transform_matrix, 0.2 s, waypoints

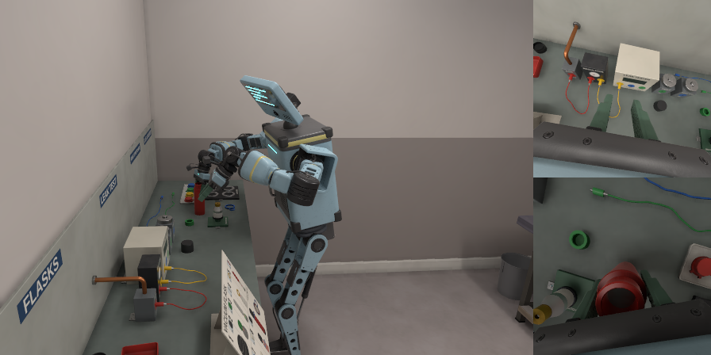R 437 -374 930, 24 9 -97, 37 -93 1, 60. L 472 301 1174, 63 -11 -77, -17 -99 0, 31. Base. Camera 596 1825 1776, -23 -92 -32, -97 23 2
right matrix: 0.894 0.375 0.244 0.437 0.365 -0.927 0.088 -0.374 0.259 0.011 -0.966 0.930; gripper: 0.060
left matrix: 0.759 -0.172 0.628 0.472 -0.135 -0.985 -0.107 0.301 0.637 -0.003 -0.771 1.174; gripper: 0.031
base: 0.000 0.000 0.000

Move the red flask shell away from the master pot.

right matrix: 0.895 0.374 0.243 0.437 0.364 -0.927 0.087 -0.374 0.258 0.011 -0.966 0.927; gripper: 0.055
left matrix: 0.759 -0.172 0.628 0.472 -0.135 -0.985 -0.107 0.301 0.637 -0.004 -0.771 1.174
base: 0.000 0.000 -0.001
